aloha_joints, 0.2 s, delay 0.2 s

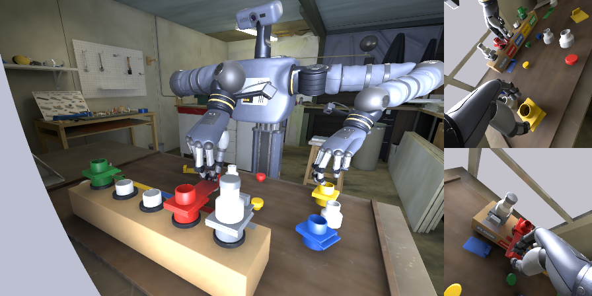R joints 87 -7 -86 58 55 -80 67, 630 120 137, -9 -1 -100, 100 0 -9, 7, tips 15 35 124, 23 57 126, 6 58 125, -10 43 56, -22 42 51. L joints 69 97 -83 130 79 -41 6, 398 336 90, 0 0 -100, -87 50 0, 57, tips 15 -10 124, 24 -83 126, 6 -82 126, -10 -40 66, -22 -39 59. Torso joints 665. Base. Camera 972 344 321, -82 -49 -29, -51 86 0
[1.205, 1.688, -1.453, 2.269, 1.374, -0.710, 0.111, 0.60, 0.015, -0.010, 0.124, 0.024, -0.083, 0.126, 0.006, -0.082, 0.126, -0.010, -0.040, 0.066, -0.022, -0.039, 0.059, 1.517, -0.122, -1.494, 1.019, 0.964, -1.395, 1.172, 0.08, 0.015, 0.035, 0.124, 0.023, 0.057, 0.126, 0.006, 0.058, 0.125, -0.010, 0.043, 0.056, -0.022, 0.042, 0.051, 0.665, 0.000, 0.000, 0.000]

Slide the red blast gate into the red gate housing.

[1.205, 1.688, -1.453, 2.269, 1.374, -0.711, 0.111, 0.59, 0.016, -0.011, 0.124, 0.024, -0.083, 0.126, 0.006, -0.083, 0.126, -0.010, -0.040, 0.066, -0.022, -0.040, 0.058, 1.516, -0.143, -1.489, 0.959, 0.965, -1.374, 1.136, 0.00, 0.017, 0.051, 0.118, 0.022, 0.048, 0.122, 0.006, 0.049, 0.121, -0.010, 0.043, 0.055, -0.022, 0.042, 0.051, 0.665, 0.000, 0.000, 0.000]
